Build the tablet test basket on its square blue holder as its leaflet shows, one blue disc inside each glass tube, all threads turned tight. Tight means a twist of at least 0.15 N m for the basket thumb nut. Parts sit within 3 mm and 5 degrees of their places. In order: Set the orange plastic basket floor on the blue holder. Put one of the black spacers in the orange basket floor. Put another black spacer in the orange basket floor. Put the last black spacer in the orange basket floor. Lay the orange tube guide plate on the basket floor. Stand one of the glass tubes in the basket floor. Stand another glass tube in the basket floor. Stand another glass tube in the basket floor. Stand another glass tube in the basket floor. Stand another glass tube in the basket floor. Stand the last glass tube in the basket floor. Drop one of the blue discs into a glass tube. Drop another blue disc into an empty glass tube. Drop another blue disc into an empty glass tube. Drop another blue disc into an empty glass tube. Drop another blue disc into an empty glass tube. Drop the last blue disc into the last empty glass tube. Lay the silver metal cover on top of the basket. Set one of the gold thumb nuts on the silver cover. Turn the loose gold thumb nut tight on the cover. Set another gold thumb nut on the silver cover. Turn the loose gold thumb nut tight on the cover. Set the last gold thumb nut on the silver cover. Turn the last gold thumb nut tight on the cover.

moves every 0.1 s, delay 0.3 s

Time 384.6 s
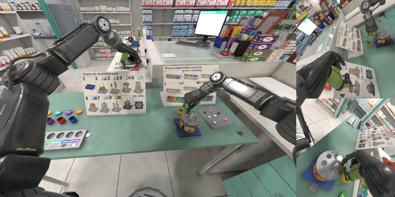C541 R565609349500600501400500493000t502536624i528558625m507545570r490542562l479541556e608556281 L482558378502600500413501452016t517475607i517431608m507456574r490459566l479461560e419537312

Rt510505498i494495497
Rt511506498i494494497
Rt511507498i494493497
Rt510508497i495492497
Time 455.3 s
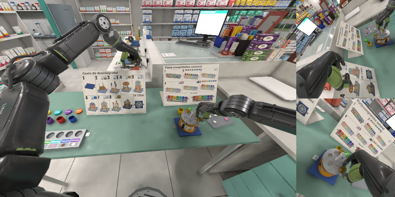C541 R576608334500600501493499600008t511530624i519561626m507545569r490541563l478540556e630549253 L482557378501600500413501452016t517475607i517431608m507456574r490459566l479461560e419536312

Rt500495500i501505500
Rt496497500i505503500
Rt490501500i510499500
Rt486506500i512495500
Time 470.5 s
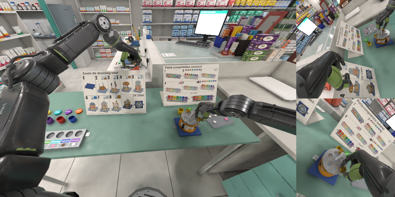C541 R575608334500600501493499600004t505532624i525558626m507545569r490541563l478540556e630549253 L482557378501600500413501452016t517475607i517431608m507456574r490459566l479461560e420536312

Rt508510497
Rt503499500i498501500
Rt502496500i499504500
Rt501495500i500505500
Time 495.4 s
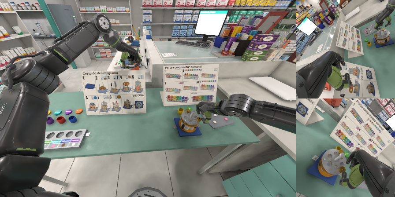C541 R576608334500600501493499600016t517525606i517568607m506544574r490540566l479539560e630548253 L482557378501600500413501452016t517475607i517431608m507456574r490459566l479461560e419537312

R500507498
R500507498
R500506499
R500504499500500500500
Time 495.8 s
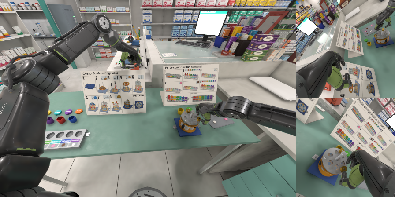C541 R576610334500600501493499600016t517525606i517568607m506544574r490540566l479539560e630549253 L482557378501600500413501452016t517475607i517431608m507456574r490459566l479461560e419537312

R500502499
hold
R500500499
Rt500504500i500495500
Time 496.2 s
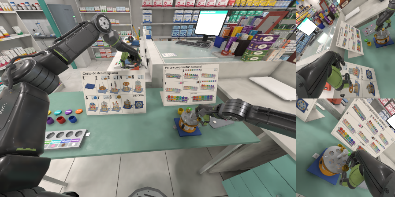C541 R576613333500600501494499600016t517525606i517568607m506544574r490540566l479539560e630550254 L482557378501600500413501452016t517475607i517431608m507456574r490459566l479461560e419537312

hold
Rt500504500
Rt500501500i500496500
Rt500500499i500498499m501500500l500500499
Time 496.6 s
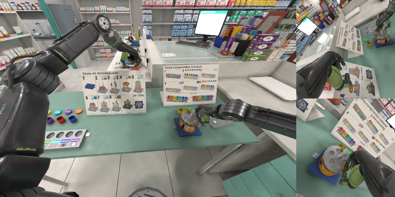C541 R576614334500600501493499600013t517527607i517566608m506544574r490540566l479539560e630550254 L482557378501600500413501452016t517475607i517431608m507456574r490459566l479461560e419537312

Rt501502498i501496498m501500497r500500497l500500498
Rt500505498i501495497l500500497
Rm500500497r500500497
Rt500506498i501494498m500500497r500500497l501501497
Rm500500497r500500497
Rm500500497r500500497l501501498
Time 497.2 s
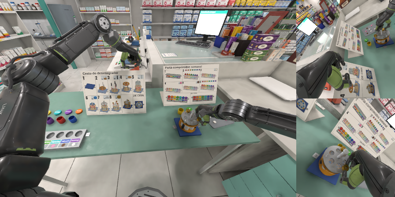C541 R576614333500600501494499600009t518529606i518563607m507543572r490540564l479539558e630550253 L482557378501600500413501452016t517475607i517431608m507456574r490459566l479461560e419537312

Rt501507497i502492497m500500497r500500497l500500498
Rt502513494i503486493m500500497r500501498
Rt502519490i503481489m500500497r500501498l500501498
Ri503481489m500501498
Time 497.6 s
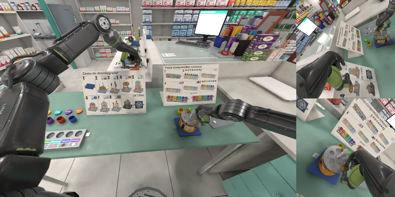C541 R576614334500600501494499600009t517530606i518563607m507543568r490540560l479540555e630550254 L482557378501600500413501452016t517475607i517431608m507456574r490459566l479461560e419537312

R498499499500501500500t501520490i502480489m500501498r499501498
R498499499500505500500l500501499
R500499499500510500500
R500499499500512500500
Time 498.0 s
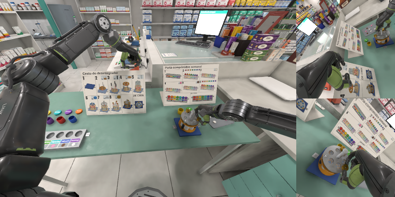C541 R576614334500600501494499600009t518530606i520563608m507544565r491541558l479541552e630550253 L482557378501600500413501452016t517475607i517431608m507456574r490459566l479461560e419537312

R500499499500513500500t504520489m500501499r500501499l500500499
R500499499499513500500
R500499499499512499500
R500499499500510499500
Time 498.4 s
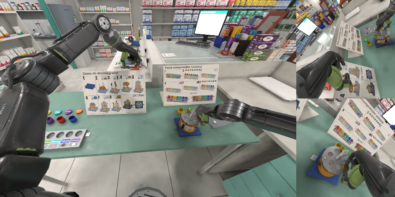C541 R576613334500600501506499600009t515530607i518563608m507545563r490542557l479541552e629551255 L482557378502600500413501452016t517475607i517431608m507456574r490459566l479461560e420537312

R500499499500507500500
R500499499500505500500e498497504
R500499499500504500500e497495505
R500499499500504500500t507520489r500501500e497497504
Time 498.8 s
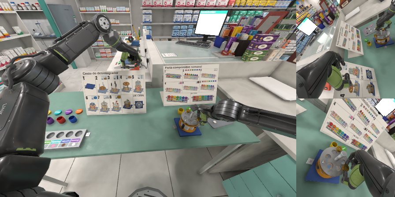C541 R576613333501600501523499597009t515530607i518562608m507546563r490542556l478541551e628551258 L482557378501600500413501452016t517475607i517431608m507456574r490459566l479461560e420537312

R500499499500499500500e500502500
hold
hold
hold
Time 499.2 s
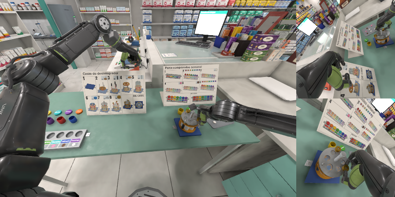C541 R576613333500600501529499596009t514530607i518562608m507546563r490542556l478541551e627549260 L482556378502600500413502452016t517475607i517431608m507456574r490459566l479461560e420536312

hold
R499499499500505500500
R499499499500511500500
R499499499500513500500
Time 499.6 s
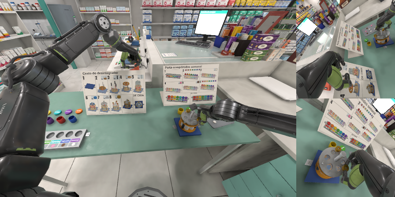C541 R576613333500600501526499597009t516530607i518562608m507546563r490543556l478541551e627550259 L482556378501600500413501452016t517475607i517431608m507456574r490459566l479461560e420536312

R499499499500512500500
R499499499500508500500
hold
hold
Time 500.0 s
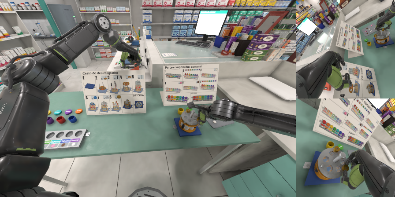C541 R576613333500600501537499593009t515530607i518562608m507546563r490543556l478541551e626550262 L482557378501600500413501452016t517475607i517431608m507456574r490459566l479461560e420536312

R499499499500504500500
R499499499500508500500
R499499499500510500500
R499499499500509500500
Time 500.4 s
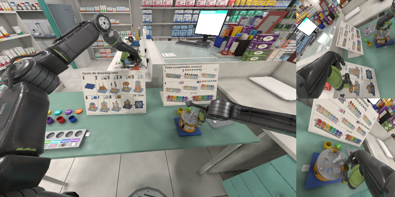C541 R576613333500600501543499590009t515530607i518562608m507546563r490543556l478541551e625551263 L482556378501600500413501452016t517475607i517431608m507456574r490459566l479461560e419536312

R499499499500506500500t508520489
hold
hold
Rt506516492i502485491
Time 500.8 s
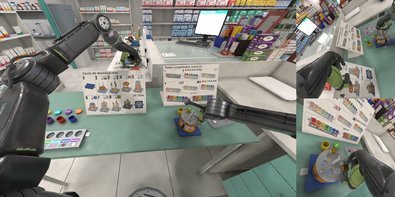C541 R576613333500600501554499584009t515530607i518562608m507546563r490543556l478541551e623551265 L482556378501600500413501452016t517475607i517431608m507456574r490459566l479461560e420536312

Rt502506498i501494498
Rt500499500i501501500
Rt499496501i500503500
Rt499494500i500505500
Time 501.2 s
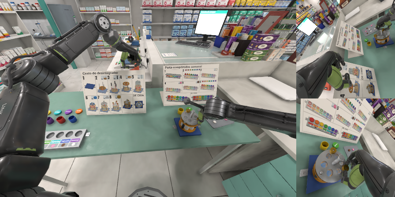C541 R576613333500600501555499583009t515530607i518562608m507546563r490543556l478541551e623551266 L482556378501600500413501452016t517475607i517431608m507456574r490459566l479461560e419536312

Rt500493499i499507499m500499505r500498503l500500503
Rt502497499i499505499m500498507r500497504l500499503
Rt502500499i499502499m500498507r500498506l501498506
R500498499m500500506l500499504
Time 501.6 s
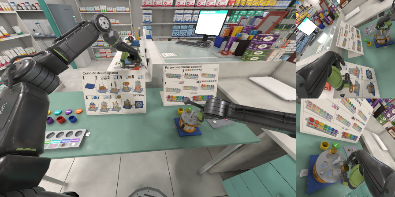C541 R576613333500600501556499583014t515526608i518566609m507546563r490543556l478541551e623551266 L482557378502600500413501452016t517475607i517431608m507456574r490459566l479461560e420536312

R500494499t501501500m500500505l500500503
R500488499r500500502l500500502
R500478499r500500502e501488498
R500469499r500500502e500484498
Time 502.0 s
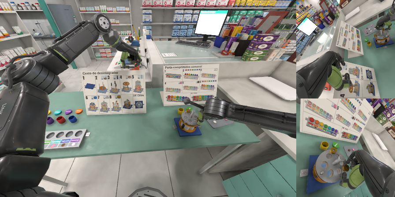C541 R576613333500600501556499583018t516524606i517570607m507543571r490540562l478540556e623551266 L482556378502600500413501452016t517475607i517431608m507456574r490459566l479461560e420536312

R500462499r500500502l501500501e499482498
R500463499
R500476499
R500491499l500499501
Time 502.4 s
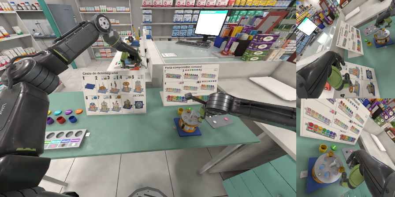C541 R576605333500600501556499583018t517524606i517570607m507543574r490540564l478540558e623547265 L482557378502600500413501452016t517475607i517431608m507456574r490459566l479461560e419537312

hold
hold
hold
hold
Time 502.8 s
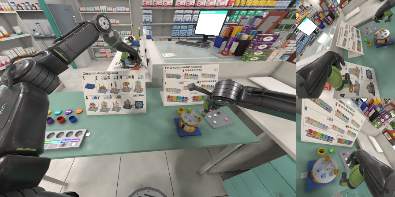C541 R576595333500600501556499583018t517524606i517570607m507543574r490540566l479539559e623542264 L482557378502600500413501452016t517475607i517431608m507456574r490459566l479461560e420537312

Rt500498504i499503506
Rt501489513i498514515
Rt502476517i498527516
Rt501469512i499530509
Rt500475504
Rt497487499i501508499
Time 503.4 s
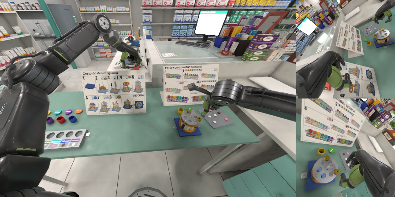C541 R576595333500600501556499583029t518518616i515580619m507543574r490540566l479539560e623543264 L482557378502600500413501452016t517475607i517431608m507456574r490459566l479461560e419537312

Rt497495499
hold
hold
hold
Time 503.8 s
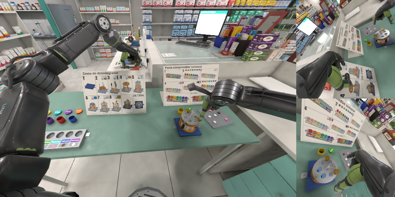C541 R576595333500600501556499583070t517489623i515605624m507543574r490540566l479539560e623543264 L482557378502600500413501452016t517475607i517431608m507456574r490459566l479461560e419537312

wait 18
R498491496500498500500t500508502i500492502
R495484492500496500500t500517502i500483502
R492482486500494500500t500515501
R490485483500493500500t500511500i500489500
R490490485500493500500t500509499i500490499
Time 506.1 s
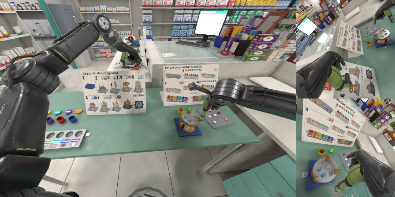C541 R575593332500600501554499584066t515492624i515601625m507543574r490540566l479539560e623542264 L482557378501600500413501452016t517475607i517431608m507456574r490459566l479461560e419537312

R493494489500495500500t500512500i500490500
Rt500512500i500489500
Rt500510500i500495500
Rt500502500i500495500
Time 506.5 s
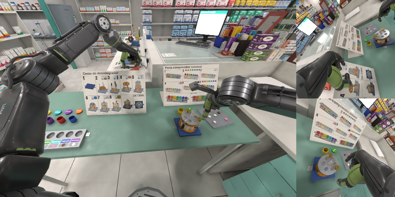C541 R572588327500600501546499589040t515508624i515583625m507543574r490540566l479539560e625540261 L482557378502600500413501452016t517475607i517431608m507456574r490459566l479461560e419537312

Rt500502500
Rt500499500
Rt500509498i501490498m500500499r500500499l500501499 B502497504
Rt500501500i500498500m499500500r500500501l500501500 B508489515
Rt499501500i499501500 B516479529
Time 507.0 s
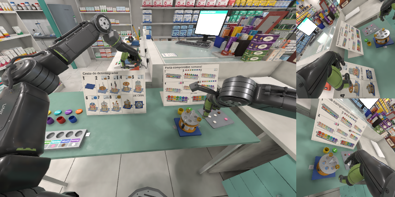C541 R571587326500600501545499589026t515518625i515574626m507543574r490540566l479539560e625540261 L482557378501600500413501452016t517475607i517431608m507456574r490459566l479461560e420537312

R504501501i499505501m500500501r500500501 B524470541
B531462551
B536456560
B540452567
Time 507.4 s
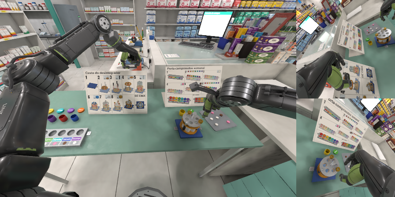C541 R572587326501600501545499589021t515521624i516571625m506543574r490540566l478539559e627540262 L483556379502600500413502452016t517475607i517431608m507456574r490459566l479461560e422537313

B541450570
B541451569
B540453566
B537456562
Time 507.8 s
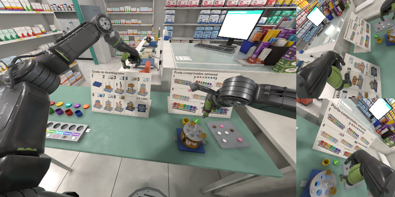C541 R571588326500600501545499589023t515521624i515573626m506543574r490540566l478540560e625540261 L483557379501600500412501452016t517475607i517431608m507456574r490459566l479461560e420537313

B531462553
B525468544
B518477532
B510487518
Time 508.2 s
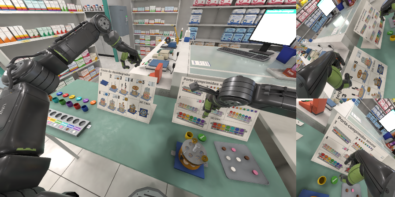C541 R571588326500600501545499589023t515521624i515573626m506543574r490540566l478540560e624540261 L482557379501600500413501452016t517475607i517431608m507456574r490459566l479461560e419537312

hold
hold
R498498498500500500500
hold
